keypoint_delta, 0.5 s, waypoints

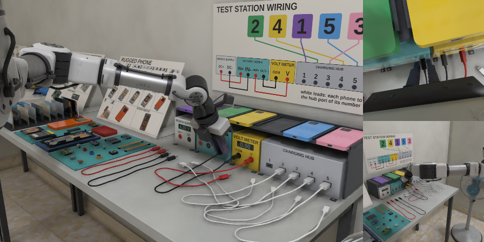R 115 364 969, 36 87 35, 69 0 -72, 18. Camera 407, 0 27 96, 100 1 0

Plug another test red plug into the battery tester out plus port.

R490476482501500497500500496
